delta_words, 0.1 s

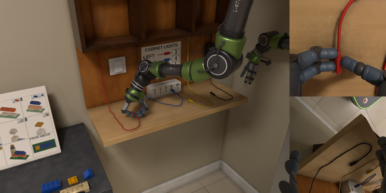R 533 510 1194, -34 94 -9, -16 -16 -97, 126, tips 0 -75 146, 12 74 147, -12 74 147. L -64 583 942, -1 100 1, -95 0 -32, 5, tips 0 13 127, 12 -9 130, -12 -10 130. Base. Camera 590, -2 45 89, 100 4 0

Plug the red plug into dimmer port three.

R right 0 tipaway 0 L right 12 up 28 away 6 tipaway 6 tipleft 3 close 5t500490495i500508496m500509495 B500500500
